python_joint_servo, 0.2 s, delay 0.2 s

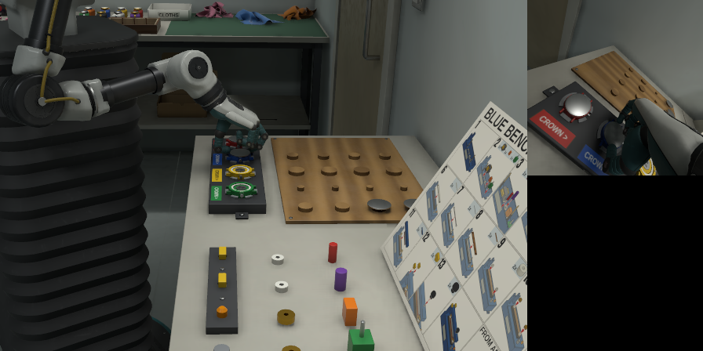R joints -30 11 127 -9 -64 33, 282 -301 25, 1 1 -100, 92 -39 1, 25, tips 16 19 107, 16 73 108, 6 43 69, -10 41 62, -22 40 56. Torso joints 457. Base. Camera -411 -1452 551, 50 77 -39, 84 -54 2
arm.servo_j([-0.531, 0.201, 2.220, -0.160, -1.112, 0.584])
arm.gripper.move(0.025)
arm.move_thumb(0.016, 0.019, 0.107)
arm.move_index(0.016, 0.073, 0.108)
arm.move_middle(0.006, 0.043, 0.069)
arm.move_ring(-0.010, 0.041, 0.062)
arm.move_little(-0.022, 0.040, 0.056)
torso.move(0.457)
base.move(0.000, 0.000, 0.000)

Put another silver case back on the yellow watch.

arm.servo_j([-0.523, 0.227, 2.250, -0.153, -1.161, 0.606])
arm.gripper.move(0.029)
arm.move_thumb(0.016, 0.017, 0.107)
arm.move_index(0.015, 0.077, 0.108)
arm.move_middle(0.006, 0.043, 0.073)
arm.move_ring(-0.010, 0.041, 0.064)
arm.move_little(-0.022, 0.040, 0.058)
